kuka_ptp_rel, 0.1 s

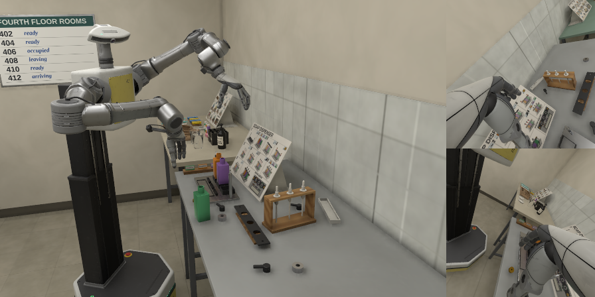R joints 49 78 -51 126 113 -62 -51, 473 -247 1079, -1 0 -100, -20 98 0, 89, tips 10 -1 134, 25 104 136, 7 103 135, -11 104 132. L joints 115 36 -96 80 -95 66 -108, 673 -42 1269, 0 0 -100, -100 0 0, 104, tips 9 10 133, 25 -112 135, 6 -113 135, -11 -113 131. Torso joints 857. Base. Camera 1015 -1531 1550, -24 92 -30, 97 24 -3

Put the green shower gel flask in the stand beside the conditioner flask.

R: PTP_REL {A1 -1.15, A2 0.12, A3 -0.92, A4 -0.55, A5 -4.40, A6 3.90, A7 6.70}
R: GRIP(88.3)
